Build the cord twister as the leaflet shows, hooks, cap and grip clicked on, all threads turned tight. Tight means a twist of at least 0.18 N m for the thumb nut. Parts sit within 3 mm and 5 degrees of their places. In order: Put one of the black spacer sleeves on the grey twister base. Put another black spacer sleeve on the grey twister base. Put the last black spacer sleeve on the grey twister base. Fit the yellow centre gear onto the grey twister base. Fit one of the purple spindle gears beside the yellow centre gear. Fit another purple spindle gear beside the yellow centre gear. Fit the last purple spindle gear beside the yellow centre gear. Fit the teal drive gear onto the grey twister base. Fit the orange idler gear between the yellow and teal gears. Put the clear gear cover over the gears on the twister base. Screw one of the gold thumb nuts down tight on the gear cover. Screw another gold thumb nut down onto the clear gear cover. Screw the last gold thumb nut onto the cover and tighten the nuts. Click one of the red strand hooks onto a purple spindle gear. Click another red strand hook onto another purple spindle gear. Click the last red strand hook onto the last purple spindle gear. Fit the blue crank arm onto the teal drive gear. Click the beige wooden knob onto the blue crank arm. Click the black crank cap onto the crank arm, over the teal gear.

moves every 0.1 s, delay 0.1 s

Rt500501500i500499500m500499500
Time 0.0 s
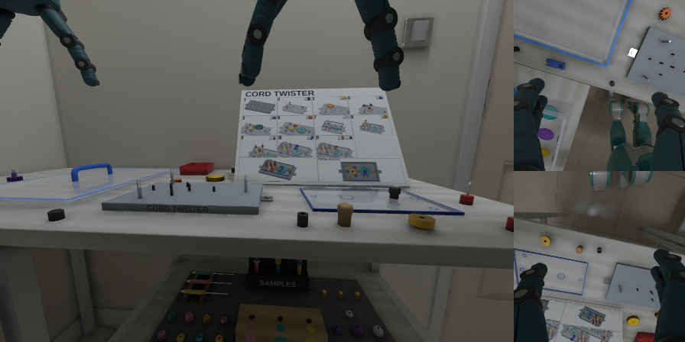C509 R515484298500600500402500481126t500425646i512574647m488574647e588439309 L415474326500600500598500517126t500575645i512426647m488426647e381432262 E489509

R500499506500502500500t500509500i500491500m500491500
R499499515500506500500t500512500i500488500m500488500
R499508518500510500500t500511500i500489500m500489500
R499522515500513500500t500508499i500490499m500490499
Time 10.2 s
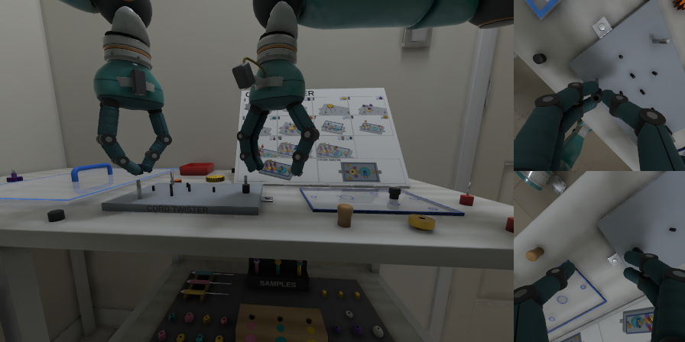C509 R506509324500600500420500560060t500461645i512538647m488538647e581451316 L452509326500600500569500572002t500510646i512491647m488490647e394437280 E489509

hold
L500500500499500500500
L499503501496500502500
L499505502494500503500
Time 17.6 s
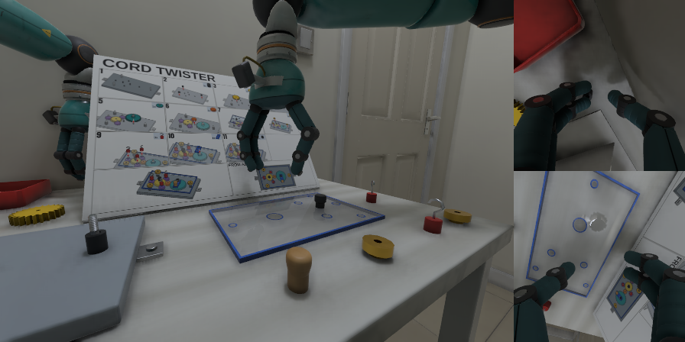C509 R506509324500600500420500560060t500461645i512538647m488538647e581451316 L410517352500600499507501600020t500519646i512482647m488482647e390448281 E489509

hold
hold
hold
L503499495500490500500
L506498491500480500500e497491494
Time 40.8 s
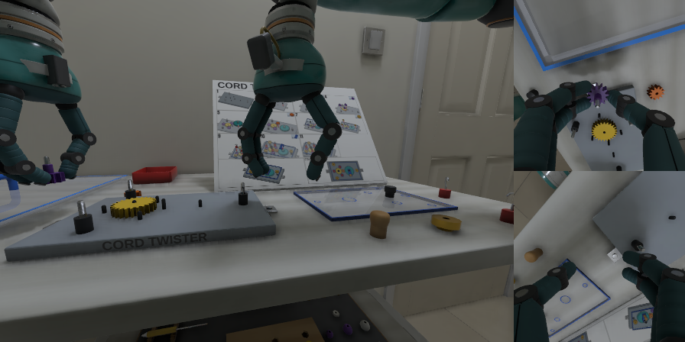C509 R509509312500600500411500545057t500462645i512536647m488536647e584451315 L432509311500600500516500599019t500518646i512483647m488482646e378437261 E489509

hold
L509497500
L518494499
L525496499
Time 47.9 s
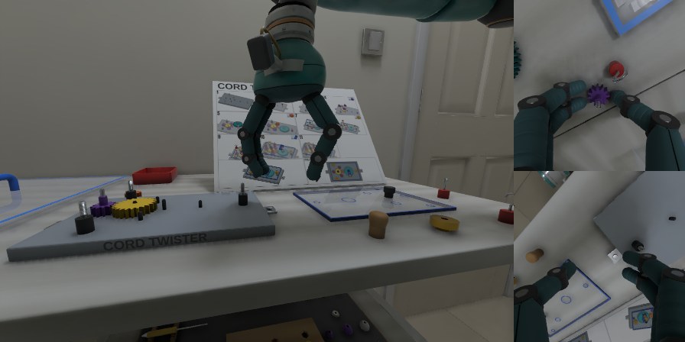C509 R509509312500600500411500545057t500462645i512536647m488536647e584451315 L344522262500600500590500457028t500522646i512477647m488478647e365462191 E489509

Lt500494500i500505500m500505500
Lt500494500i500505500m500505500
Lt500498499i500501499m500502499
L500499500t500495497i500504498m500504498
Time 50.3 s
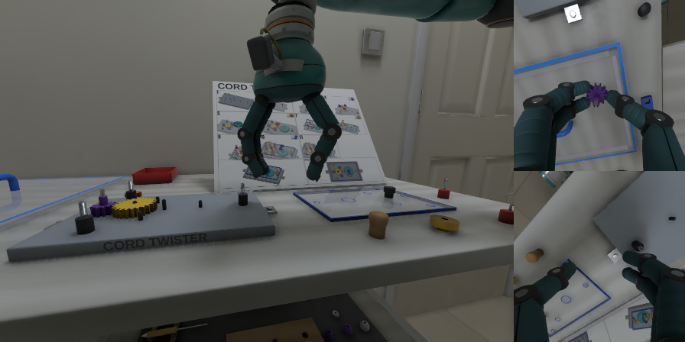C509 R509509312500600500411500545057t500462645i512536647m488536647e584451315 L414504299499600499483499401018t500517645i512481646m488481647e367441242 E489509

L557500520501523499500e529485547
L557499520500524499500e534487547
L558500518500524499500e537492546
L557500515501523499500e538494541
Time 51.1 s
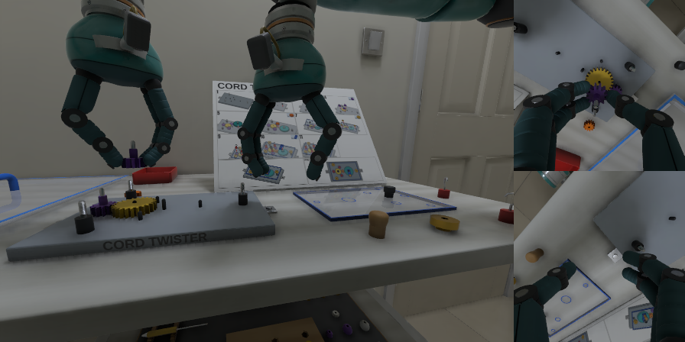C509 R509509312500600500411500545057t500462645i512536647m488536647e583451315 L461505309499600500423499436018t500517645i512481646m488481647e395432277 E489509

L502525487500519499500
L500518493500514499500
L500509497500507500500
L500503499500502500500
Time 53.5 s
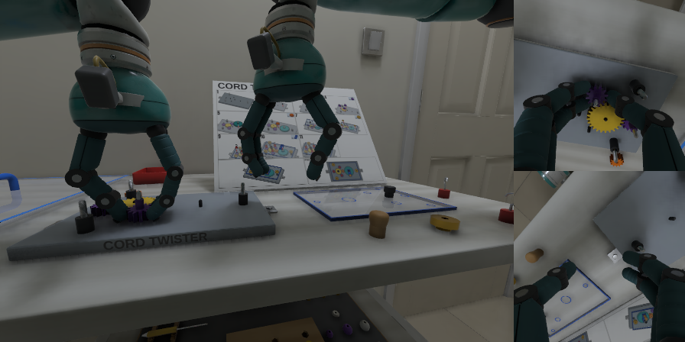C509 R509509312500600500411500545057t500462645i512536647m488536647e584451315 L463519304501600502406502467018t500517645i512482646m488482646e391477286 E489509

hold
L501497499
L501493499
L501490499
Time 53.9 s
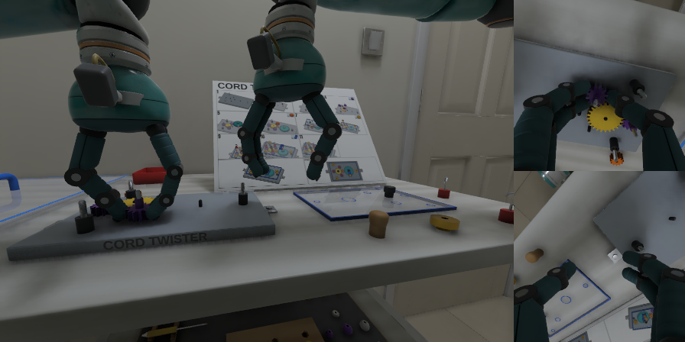C509 R509509312500600500411500545057t500462645i512536647m488536647e584451315 L463518304501600502406502467018t500517645i512482646m488482646e391476286 E489509

L501490500
L500494500
hold
hold
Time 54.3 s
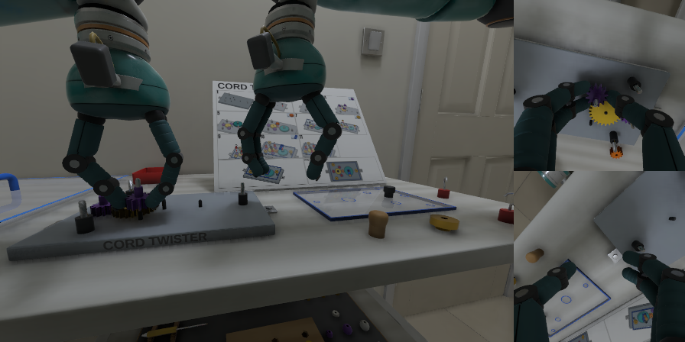C509 R509509312500600500411500545057t500462645i512536647m488536647e584451315 L463515304502600502406502467018t500517645i512481646m488482646e392474286 E489509

hold
L499500502496502497500
L500500503494504495500e506535500
L499501502495502496500e511549501
Le510533501
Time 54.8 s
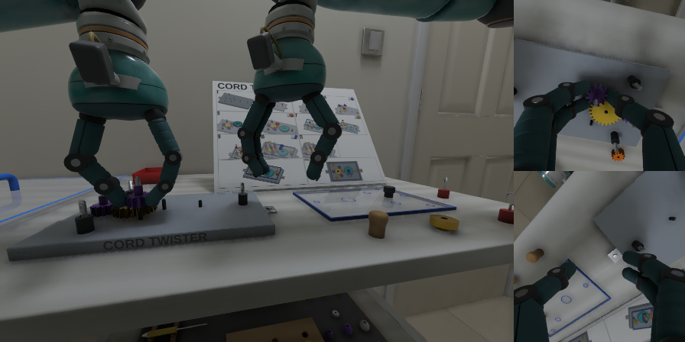C509 R509509312500600500411500545057t500462645i512536647m488536647e584451315 L463515304506600496405505470018t500517645i512481646m488482646e394486286 E489509

L499503499t500493498i500507498m500507498e506517500
L500506499e508517500
L500508499500498501500e505515499
L500507500501494500500e500505498
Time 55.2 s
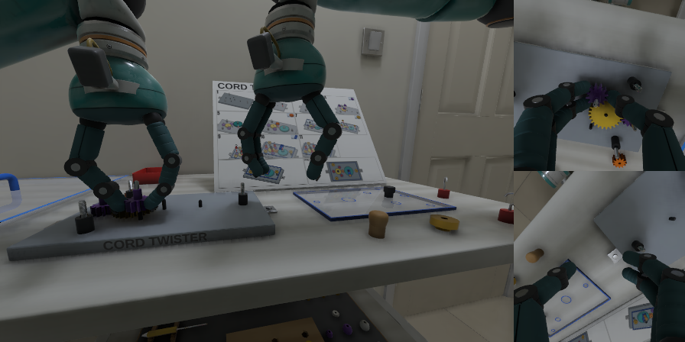C509 R509509312500600500411500545057t500462645i512536647m488536647e584451315 L463516304507600495405505469018t500517646i512482646m488482646e395491286 E489509

L500505500501494500500e496497498
L500505500500497500500e495494498
L500503500e496495499
hold
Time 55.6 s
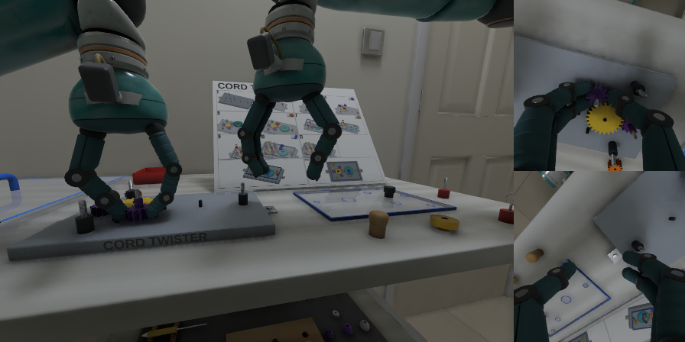C509 R509509312500600500411500545057t500462645i512536647m488536647e584451315 L463519304507600496407505463018t500517646i512482646m488482646e395492285 E489509

hold
hold
hold
E510501
E535503
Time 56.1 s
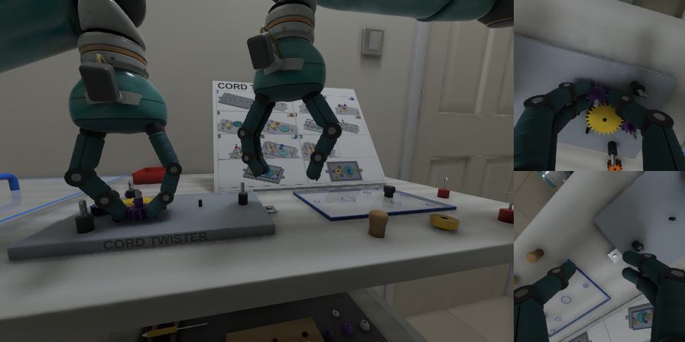C509 R509509312500600500411500545057t500462645i512536647m488536647e584451315 L463519304507600496407505463018t500517646i512482646m488482646e394491285 E489509

E569505
E600507
E616508
E613508
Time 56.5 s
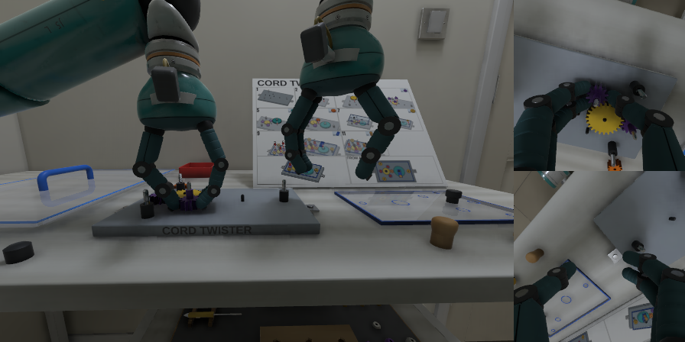C510 R528508307500600500423500564057t500462645i512536647m488536647e601451294 L481518310505600495401505485018t500517646i512482646m488482646e410490307 E502510

E591507
E556504
hold
hold
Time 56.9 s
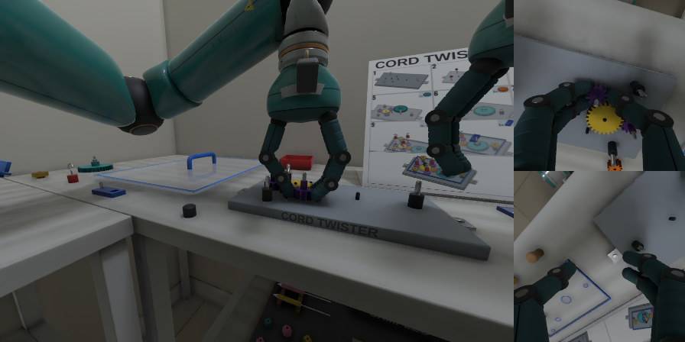C512 R557508288500600500456500590057t500462645i512536647m488536647e619450246 L516518310503600493404505526018t500517646i512482646m488482646e450490336 E526512

hold
hold
hold
hold
R505492499500498500500 Lt500494498i500504498m500504498
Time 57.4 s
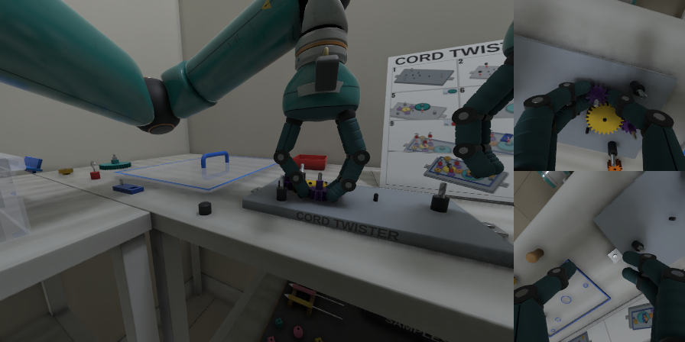C512 R559508286500600500459500591057t500462645i512536647m488536647e620450242 L519518309502600493405505530018t500517646i512482646m488482646e453490338 E528512

R512483497500496500500 L500501500t500498500i500501500m500501500e497494501
R519473495500494500500 Lt500501500i500499500m500499500e496490502
R525466493500492500500 L500500500t500503500i500498500m500498500e497489502
R535462490500491500500 L500495500t500504500i500497500m500497500e497487503
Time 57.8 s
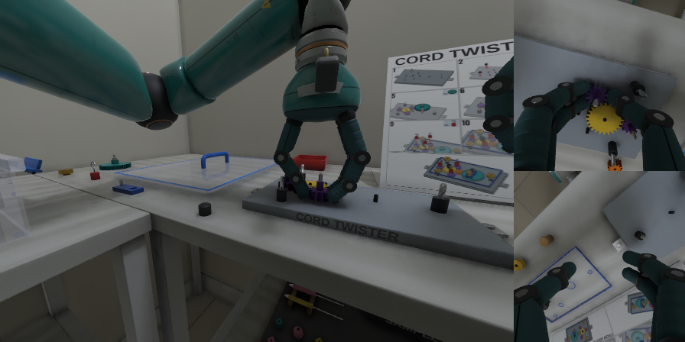C512 R565499285500600500453500588057t500462645i512536647m488536647e621447237 L519518309502600493405504530020t500517646i512480647m488481647e453488338 E528512

R544462487499491500500 L500488500t500504500i500497500m500497500e499484503
R550468485499492500500 L499480500t500504500i500498500m500498500e499478503
R554475485500492499500 L498475500500498500500e498470503
R557482484500491499500 L494473502500489501500e490463503
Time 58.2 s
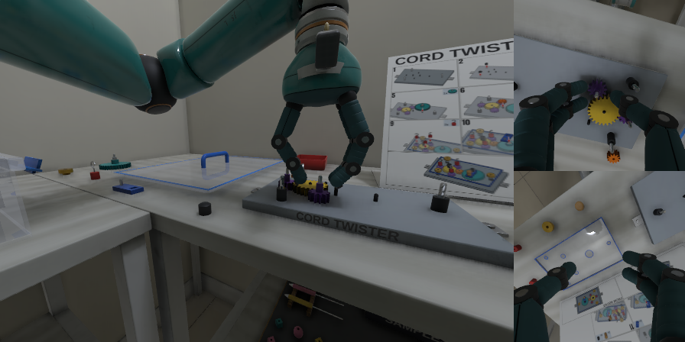C512 R587483278500600500441499581057t500462645i512536647m488536647e627444217 L518510309503600493404505529028t500523646i512478647m488478647e452477340 E528512

R558485483499491499500 L488476505501479501500e482461501
R558487483499491499500 L482483508502467502500e477470499
R558487483500491499500 L477492510502459503500e474484498
R557487484500491500500 L476501511503455503500e473490497
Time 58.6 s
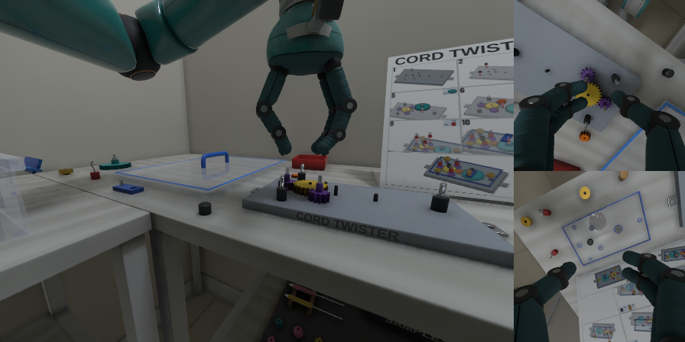C512 R612477271500600500431500572057t500462645i512536647m488536647e628445203 L511503312502600496401502485029t500523646i512477647m488478647e442465340 E528512

R554488484500491500500 L478508510504456502500
R546490486499491499500 L483512508504463502500
R538492489499492499500 L488513506503472502500
R527495493500493499500 L495508503502485501500
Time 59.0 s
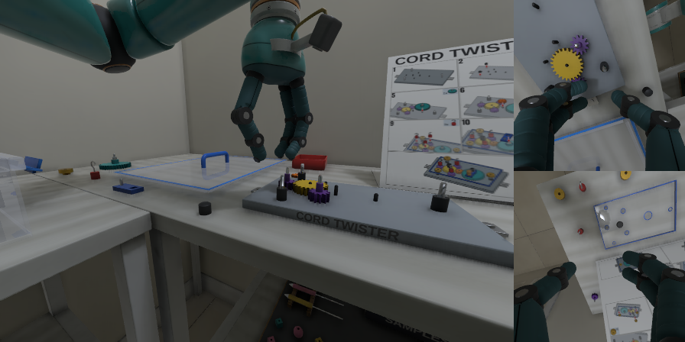C512 R630473265499600500423500564057t500462645i512536647m488536647e628445198 L504506316501600502421502439029t500524646i512477647m488478647e435463339 E528512

R518496495500494499500 L499503501501495500500
R509498498
hold
hold
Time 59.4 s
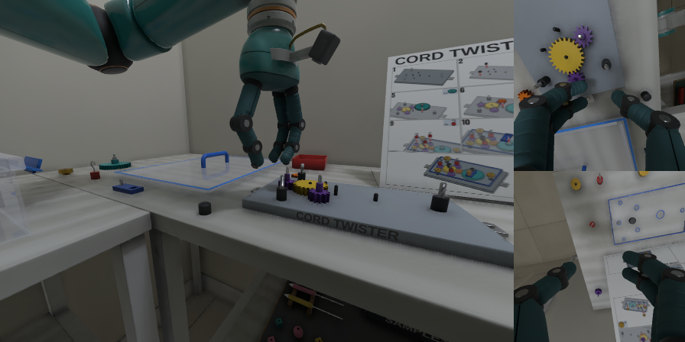C512 R637471264500600500419500558057t500462645i512536647m488536647e628445197 L503508316500600503426503432029t500524646i512477647m488478647e434464339 E528512

hold
hold
L500494500500499500500
L500488499500498500500
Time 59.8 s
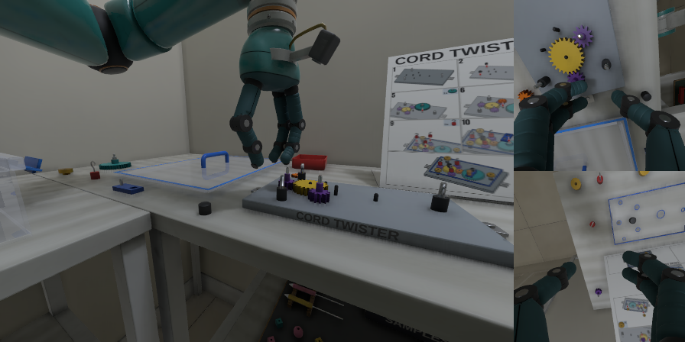C512 R637471264500600500419500558057t500462645i512536647m488536647e628445197 L503507316500600503426502432029t500524646i512477647m488478647e434464339 E528512

L500486499500497500500
L500486500500497500500
L500486500500497500500
L500487500500497500500
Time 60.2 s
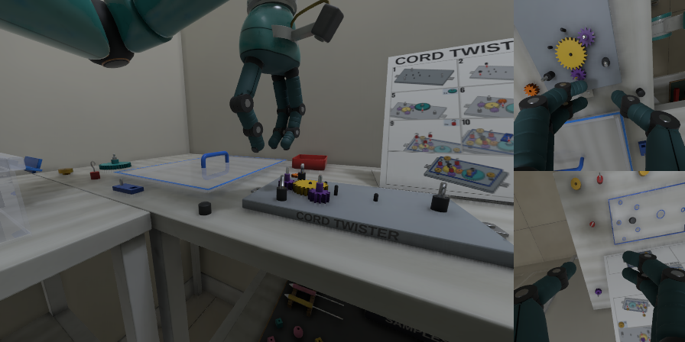C512 R637471264500600500419500558057t500462645i512536647m488536647e628445197 L503501316500600503429503430029t500524646i512477647m488478647e435461338 E528512

L500492500
hold
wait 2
B501497500
B504492500
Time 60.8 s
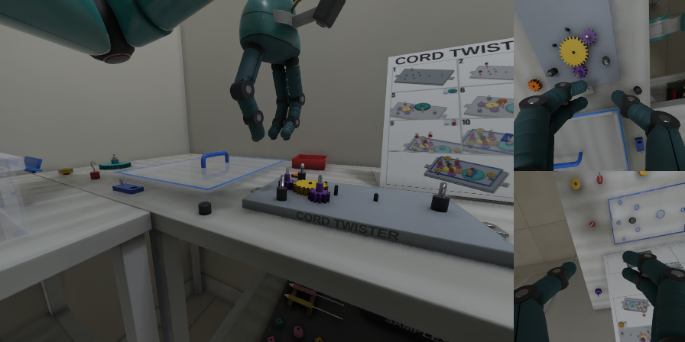C512 R637471264500600500419500558057t500462645i512536647m488536647e628445197 L503499316500600503431503428029t500524646i512477647m488478647e435459338 E528512

B506486500
B508480500
B510475500
R501500499 B512471500
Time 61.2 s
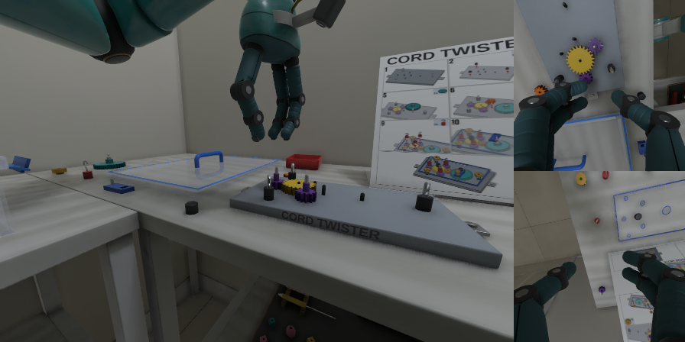C512 R637471264500600500419500558057t500462645i512536647m488536647e629445197 L503499316500600503431503428029t500524646i512477647m488478647e435459338 E528512

B514468501
B515466501
B515464500
B515464500
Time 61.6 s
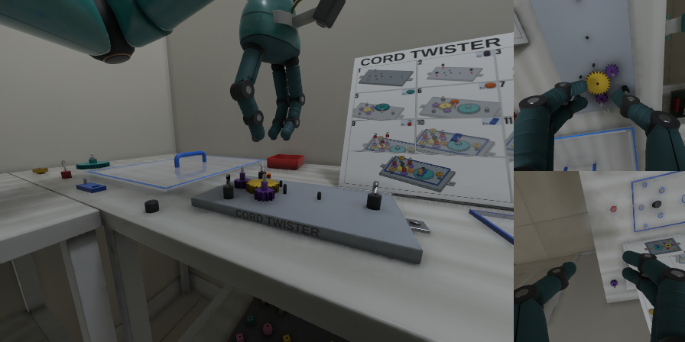C512 R637471264500600500419500558057t500462645i512536647m488536647e628445197 L503499316500600503431503428029t500524646i512477647m488478647e435459338 E528512

B515464500
B514465501
B513468501
B512471500
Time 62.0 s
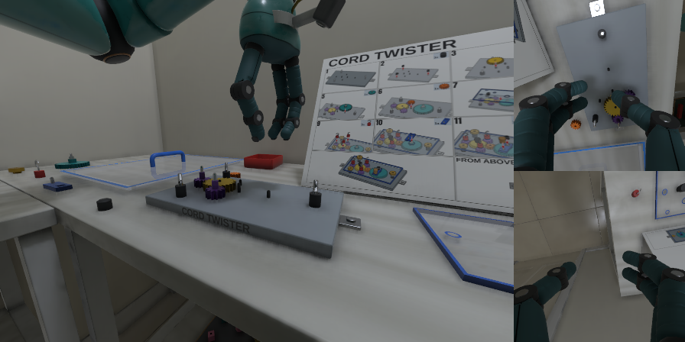C512 R637471264500600500419500558057t500462645i512536647m488536647e628445197 L503499316500600503431503428029t500524646i512477647m488478647e435459338 E528512

B511475500
B509480500
B506485500
B504490500
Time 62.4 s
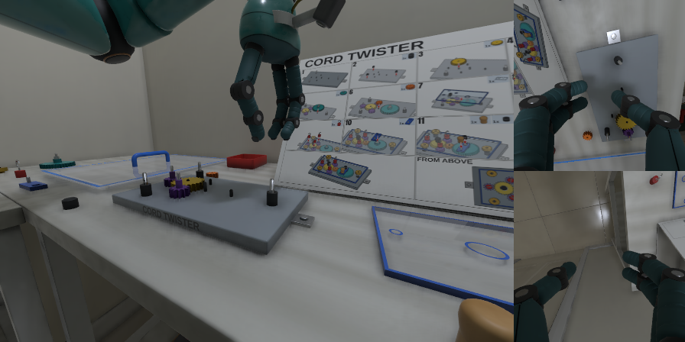C512 R637472264500600500419500558057t500462645i512536647m488536647e628445197 L503499316500600503431502428029t500524646i512477647m488478647e435459338 E528512

hold
hold
hold
hold
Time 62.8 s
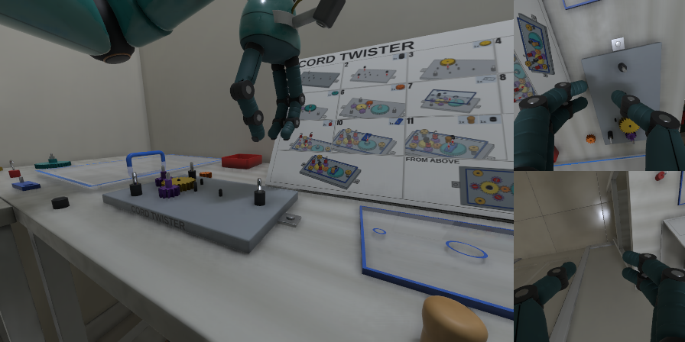C512 R637471264500600500419500558057t500462645i512536647m488536647e628445197 L503499316500600503431502428029t500524646i512477647m488478647e435459338 E528512

hold
hold
hold
R498506507500491500500t500504500i500496500m500496500
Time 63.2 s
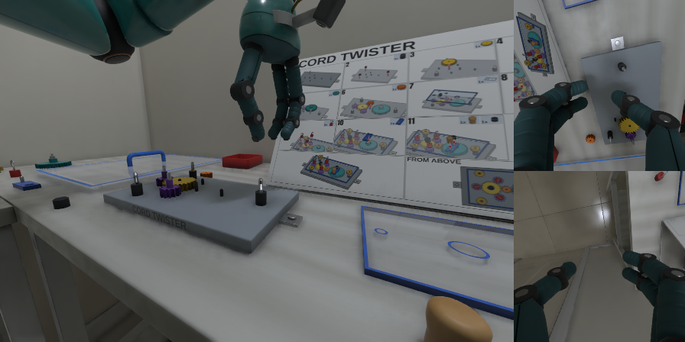C512 R637471264500600500419500558057t500462645i512536647m488536647e628445197 L503499316500600503431503428029t500524646i512477647m488478647e435459338 E528512

R497513516500482501500t500511500i500489500m500489500
R495521526501472501500t500504500i500497500m500497500
R494527534501466501500t500502500i500498500m500498500
R492533541502463501500t500501500i500499500m500499500
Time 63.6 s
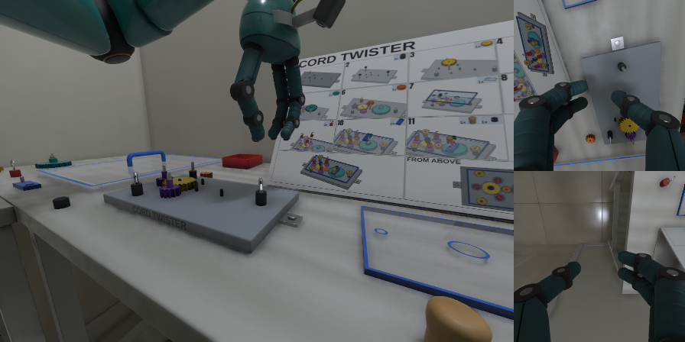C512 R635478272499600500405499531045t500469646i512530647m488530647e629448204 L503499316500600503431503428029t500524646i512477647m488478647e435459338 E528512

R491537546502462501500t500505499i500495499m500495499
R491539548502462501500t500503500i500496500m500496500e498512536
R490539548502462501500t500502500i500498500m500498500e496515538
R488537545503462501500t500505499i500496499m500496499e495518537
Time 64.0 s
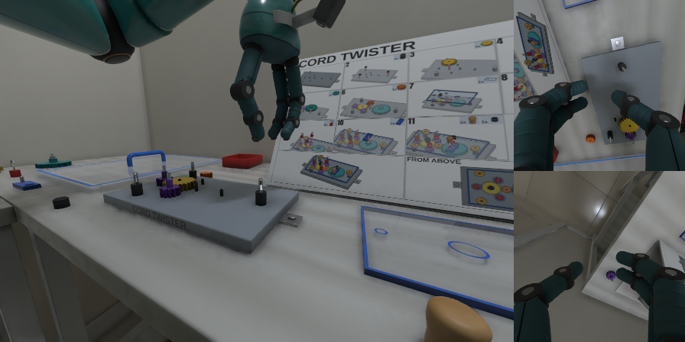C512 R632492289497600501402497483039t500472645i512528646m488528646e629452216 L503499316500600503431503428029t500524646i512477647m488478647e435459338 E528512

R486536542503463501500t500501500i500499500m500499500e492517535
R486531535503469500500t500504499i500497499m500496499
R486525527503477500500t500501500i500500501m500500501
R489516519502487500500t500504500i500497500m500497500
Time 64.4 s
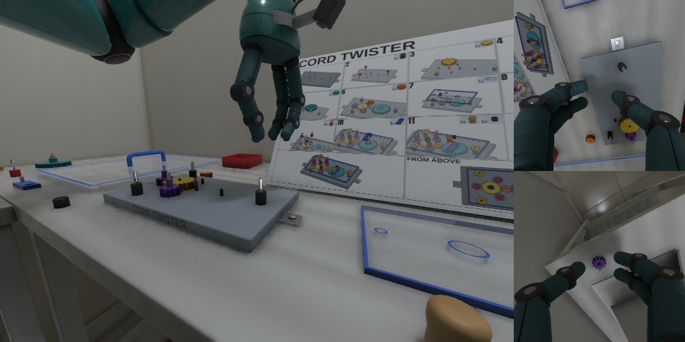C512 R626508308494600503426497433034t500475645i512525646m488525646e626460233 L503498316500600503431502428029t500524646i512477647m488478647e435459338 E528512

R492512512t500499501i500500501m500500501
R495506506
Ri500501500m500501500
hold
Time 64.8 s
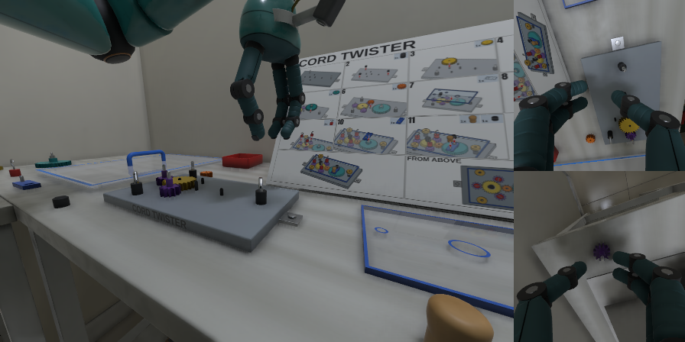C512 R623512313494600503431498427032t500475645i512525647m488524647e625462236 L503498316500600503431503428029t500524646i512477647m488478647e435459338 E528512

hold
R500507499
R499515498
R500518498
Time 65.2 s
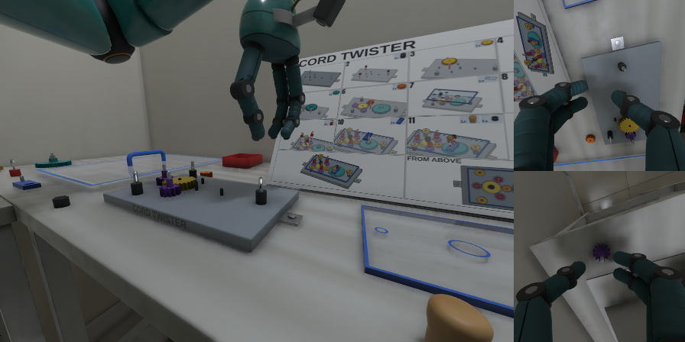C512 R623514312494600503431498427034t500474646i512525647m488525647e625462236 L503498316500600503431503428029t500524646i512477647m488478647e435459338 E528512

R500516499
R500515499
R500512500
R500507500
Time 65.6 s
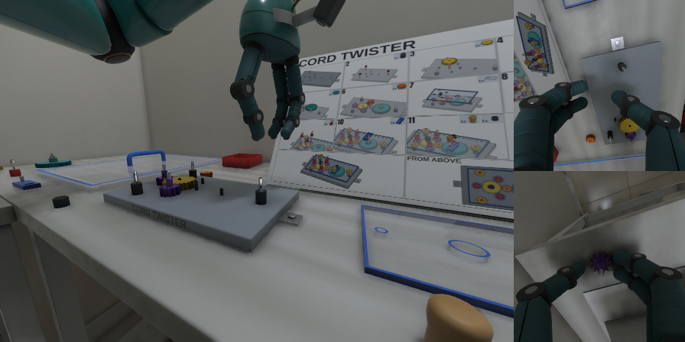C512 R623521312494600503431498427034t500474646i512525647m488525647e626466235 L503498316500600503431503428029t500524646i512477647m488478647e435459338 E528512

hold
Rt500499500
hold
Rt500504500i500496500m500496500
R500501500m500495500
R500500500i500496500m500495500
